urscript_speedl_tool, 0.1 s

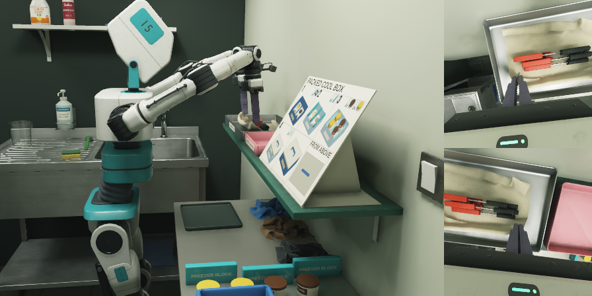R 140 287 1638, 11 99 2, 14 0 -99, 2. L 107 287 1870, 10 100 1, 14 0 -99, 6. Base. Camera 673, 0 24 97, 100 -1 0

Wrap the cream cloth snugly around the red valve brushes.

speedl(in_tool([0.077, -0.002, -0.017, 0.00, 0.13, -0.02]), a=5) # right
rq_move(255) # right
speedl(in_tool([0.077, 0.000, -0.017, -0.02, 0.15, 0.00]), a=5) # left
rq_move(253) # left
set_base([0.000, 0.000, 0.00])
